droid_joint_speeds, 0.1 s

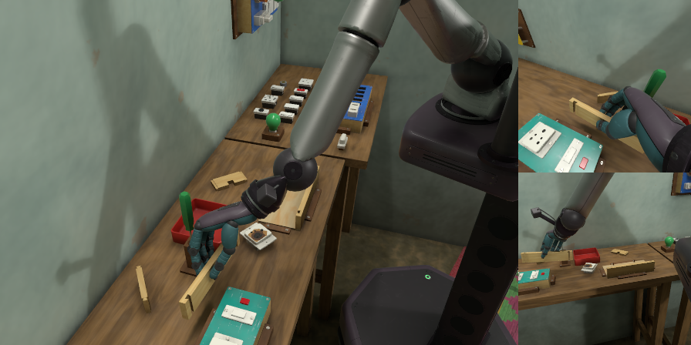R joints -68 53 9 90 47 -22 -2, 269 642 94, -17 50 -85, 88 46 10, 7, tips 16 37 125, 21 60 125, 5 57 125, -13 53 122, -28 55 109. Torso joints 703. Camera -138 954 682, 54 -60 -60, -75 -66 -2

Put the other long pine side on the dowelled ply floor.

[1.05, -0.17, 0.85, 1.04, -1.36, -0.71, 0.92, 1.00, 0.000, 0.000, 0.000, 0.000, 0.000, 0.000, 0.000, 0.000, 0.000, 0.000, 0.000, 0.000, 0.000, 0.000, 0.000, 0.000]
